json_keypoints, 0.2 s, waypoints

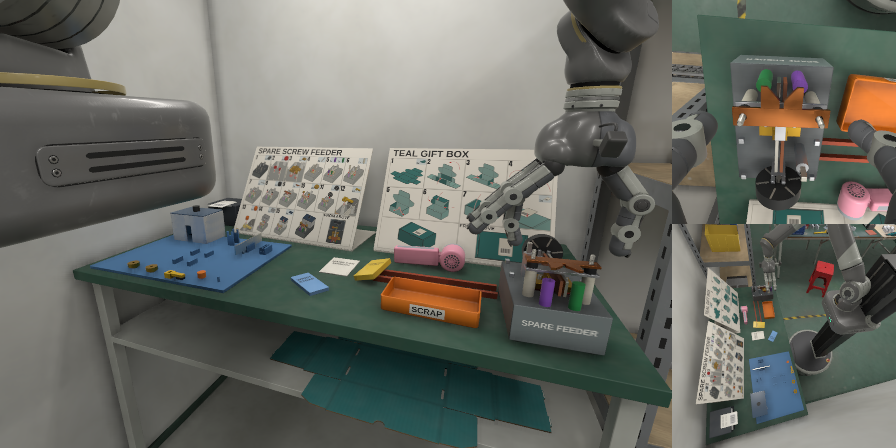R 480 -428 969, 0 1 -100, -8 100 1, 110, tips 0 -68 176, 30 124 157, 0 65 178, -30 125 157. Base. Camera -98 -325 1130, 87 40 -27, 42 -91 -1
{"arm": {"points": [480.2, -429.7, 1088.8, 485.1, -493.0, 968.0, 474.7, -363.7, 969.5], "thumb": [0.0, -67.8, 176.0], "index": [30.3, 124.3, 157.0], "middle": [0.0, 65.2, 178.5], "ring": [-30.3, 124.6, 157.0]}, "base": [0.0, 0.0, 0.000]}

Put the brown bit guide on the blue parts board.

{"arm": {"points": [480.3, -429.7, 1067.7, 485.7, -493.0, 946.9, 474.2, -363.5, 948.5], "thumb": [0.0, -67.4, 175.9], "index": [30.3, 124.7, 157.1], "middle": [0.0, 65.6, 178.4], "ring": [-30.3, 124.2, 157.2]}}
